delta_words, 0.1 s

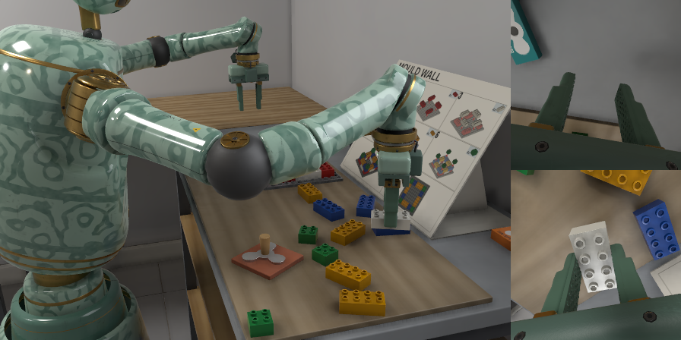R 216 382 810, 0 100 -1, 20 1 98, 30. L -28 347 1522, 1 100 -1, 97 -1 22, 41. Base. Camera 459, -1 34 94, 100 3 0

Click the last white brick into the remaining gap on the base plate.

R left 18 up 7 away 50 ccw 1 tipleft 1 close 29 L right 0 B500500500
